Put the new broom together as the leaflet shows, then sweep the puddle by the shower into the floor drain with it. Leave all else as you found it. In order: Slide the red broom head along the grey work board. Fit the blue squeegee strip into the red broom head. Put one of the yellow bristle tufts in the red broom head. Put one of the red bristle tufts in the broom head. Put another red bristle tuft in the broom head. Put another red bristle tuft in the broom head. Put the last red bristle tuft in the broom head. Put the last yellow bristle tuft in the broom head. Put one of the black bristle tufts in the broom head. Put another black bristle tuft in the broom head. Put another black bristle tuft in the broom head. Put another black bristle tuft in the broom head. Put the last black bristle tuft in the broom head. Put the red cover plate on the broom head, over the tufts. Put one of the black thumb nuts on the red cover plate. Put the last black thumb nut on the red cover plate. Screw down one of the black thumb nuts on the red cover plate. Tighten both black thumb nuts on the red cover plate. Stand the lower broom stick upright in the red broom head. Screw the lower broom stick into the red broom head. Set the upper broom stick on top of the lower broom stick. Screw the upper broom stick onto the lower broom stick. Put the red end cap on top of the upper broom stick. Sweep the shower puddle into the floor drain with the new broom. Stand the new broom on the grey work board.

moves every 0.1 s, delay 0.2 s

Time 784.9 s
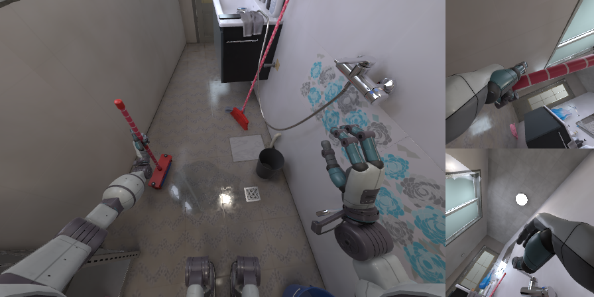C558 R572581304487500599495400500037t522530653i529586654m506587654e605617141 L388685394552475582585502447000t584382598i531456579m508453568e391636248 E500558

L551504503e519512499
L551502503499502499500e521513499
L551500503e522513501
L550497504i501498496e522511502
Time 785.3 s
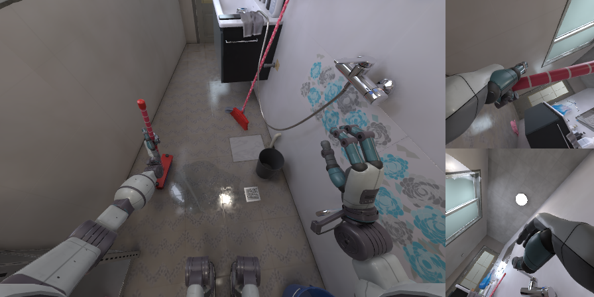C558 R572581304487500599495400500037t522530653i529586654m506587654e605617141 L406686395552477582585504447000t585383598i531457580m507452568e398640246 E500558

L550498504499501499500e523511501
L549499503e523511501
L549499502499502500500e524510501
L548499501e524509501
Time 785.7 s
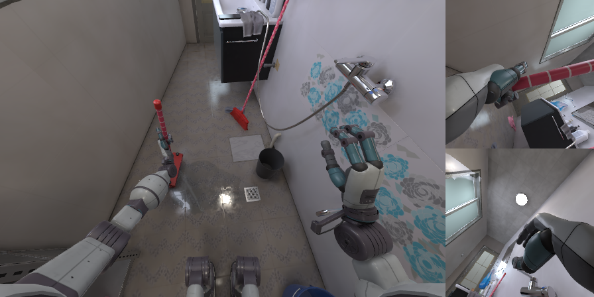C558 R572581304487500599495400500037t522530653i529586654m506587654e605617141 L426686396553475581584503446000t584382598i531456579m507452568e408644246 E500558

L549499500498502499500e524509500
L549499497498502499500e523509498
L549499495499503499500e522507497
L549499492499503499500e521508496
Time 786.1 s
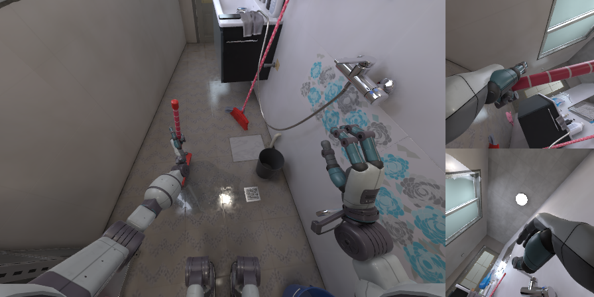C558 R572581304487500599495400500037t522530653i529586654m506587654e605617141 L446686397554475580583502444000t584382598i531457579m507452568e418647246 E500558

L547500490498503500500e519508494
L546500487498504500500e517507492
L546500485499504500500e518506491
L546500484499504500500e518506491
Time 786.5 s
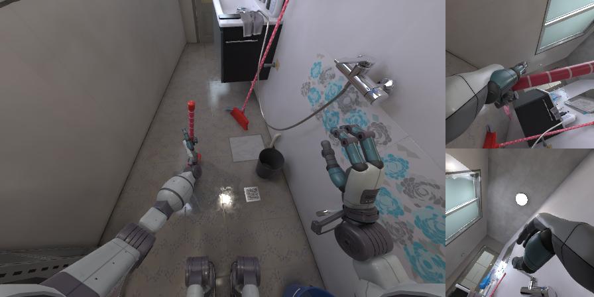C558 R572581304487500599495400500037t522530653i529586654m506587654e605617141 L468686393557475578581502441000t584382598i531457579m507452568e428650244 E500558

L546500483499505499500e517506490
L545499482499505499500e515506490
L545499481499504499500
L545499481499503499500
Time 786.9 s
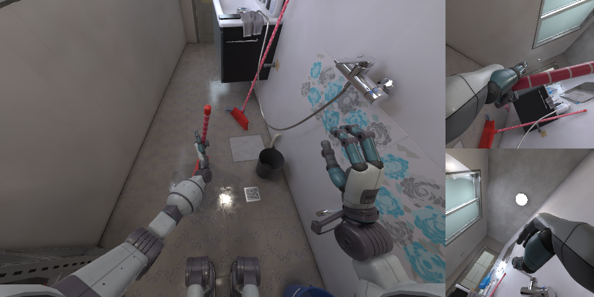C558 R572581304487500599495400500037t522530653i529586654m506587654e605617141 L486686387562474574577502436000t584382598i531457579m507452568e435652240 E500558

L544499481499503499500
L545499480
L544500480499502500500
L545500479
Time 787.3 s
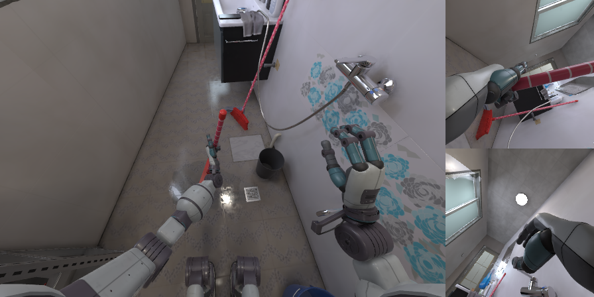C558 R572581304487500599495400500037t522530653i529586654m506587654e605617141 L505686379565474571574501433000t584382598i531457579m507452568e443653236 E500558

L544500479
L544499478
L544499479e520500495
L545499478499501499500e512499504
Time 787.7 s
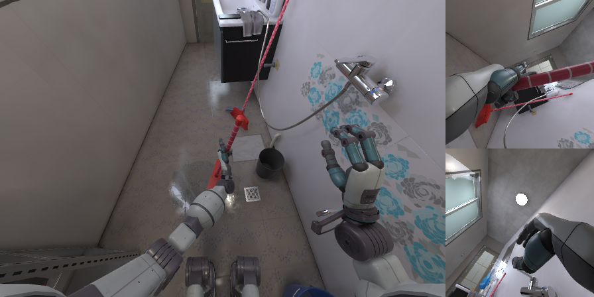C558 R572581304487500599495400500037t522530653i529586654m506587654e605617141 L523686370566474571573502432000t584382598i531457579m507452568e454654231 E500558

L544499478e507498511
L543499478e506498513
L538499481e507497515
L531500485e507497513
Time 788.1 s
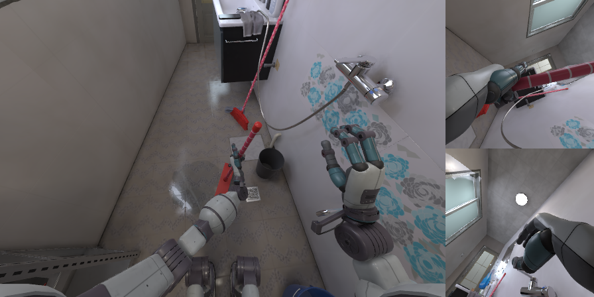C558 R572581304487500599495400500037t522530653i529586654m506587654e605617141 L540686361566474570573501432000t584382598i531457579m507452568e458653235 E500558

L517500492e504498509
L506500497e500501503
hold
hold
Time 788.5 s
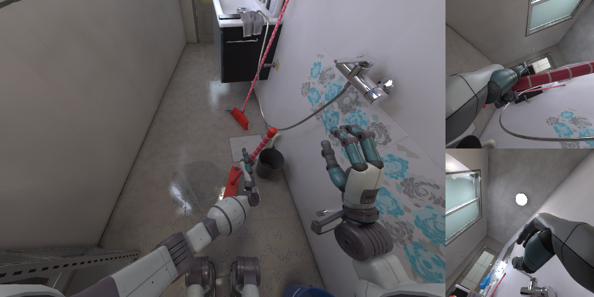C558 R572581304487500599495400500037t522530653i529586654m506587654e605617141 L551686356566474570573501432000t584382598i531457579m507452568e460652238 E500558

hold
L503488499e494501500
L502477499499500501500e485502501
L492470504500499501500e479502499
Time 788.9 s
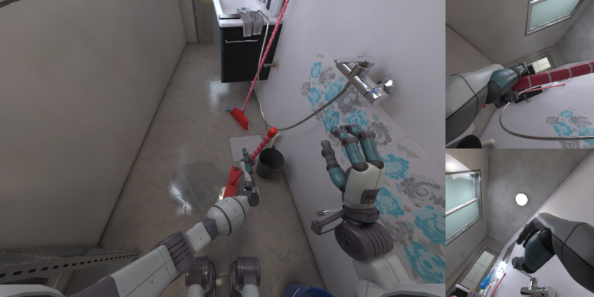C558 R572581304487500599495400500037t522530653i529586654m506587654e605617141 L551686356566474570573501432000t584382598i531457579m507452568e458652239 E500558

L476474511499497501500e475503496
L460482518499496502500
L452491522500496503500
L447497524500496503500
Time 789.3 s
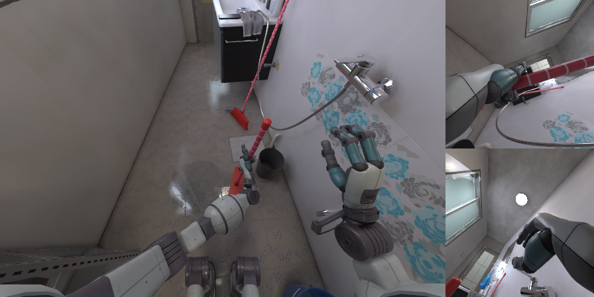C558 R572581304487500599495400500037t522530653i529586654m506587654e605617141 L545676358564473572575499434000t583381598i531456579m508453568e449653238 E500558

L448497524500496503500
L447497524499496503500e470497506
L448497524499496502500
L448497524499496502500
